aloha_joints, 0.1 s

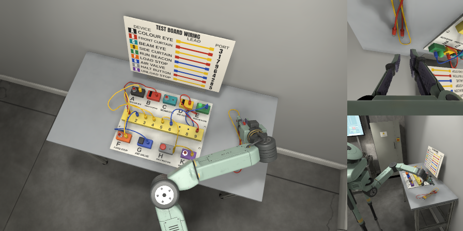R joints -49 109 84 97 110 85 102, 872 64 983, 56 32 -76, -48 88 2, 24. Torso joints 601. Base. Camera 437 179 2020, 31 15 -94, 42 -91 -1
[-0.863, 1.899, 1.470, 1.697, 1.926, 1.486, 1.779, 0.20, 0.601, 0.000, 0.000, 0.000]

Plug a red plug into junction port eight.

[-0.731, 1.897, 1.568, 1.610, 1.941, 1.500, 1.994, 0.20, 0.603, 0.000, 0.000, 0.000]
